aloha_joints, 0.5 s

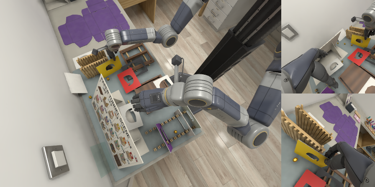R joints -3 43 10 62 -32 -99 73, 578 -295 113, -2 21 -98, 9 -97 -21, 0, tips 15 42 124, 24 53 125, 7 53 125, -10 40 60, -21 40 54. L joints 32 62 -55 95 54 -85 29, 543 78 298, -8 -22 -97, -94 33 1, 96, tips 15 12 123, 21 -106 124, 4 -106 125, -13 -107 122, -28 -104 102. Torso joints 655. Base. Camera 640 211 813, -14 -30 -94, -89 46 -1
[0.550, 1.086, -0.955, 1.654, 0.947, -1.479, 0.508, 1.00, 0.015, 0.012, 0.123, 0.021, -0.106, 0.124, 0.004, -0.106, 0.125, -0.013, -0.107, 0.122, -0.028, -0.104, 0.102, -0.054, 0.758, 0.178, 1.085, -0.558, -1.725, 1.276, 0.00, 0.015, 0.042, 0.124, 0.024, 0.053, 0.125, 0.007, 0.053, 0.125, -0.010, 0.040, 0.060, -0.021, 0.040, 0.054, 0.655, 0.000, 0.000, 0.000]

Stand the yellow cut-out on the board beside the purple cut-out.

[0.363, 1.262, -0.902, 1.405, 1.050, -1.664, 0.640, 1.00, 0.015, 0.012, 0.123, 0.021, -0.106, 0.124, 0.004, -0.106, 0.125, -0.013, -0.107, 0.122, -0.028, -0.104, 0.102, -0.134, 0.703, 0.141, 1.364, -0.567, -1.920, 1.178, 0.00, 0.018, 0.064, 0.113, 0.021, 0.042, 0.120, 0.006, 0.042, 0.119, -0.010, 0.041, 0.057, -0.021, 0.041, 0.051, 0.655, 0.000, 0.000, 0.000]
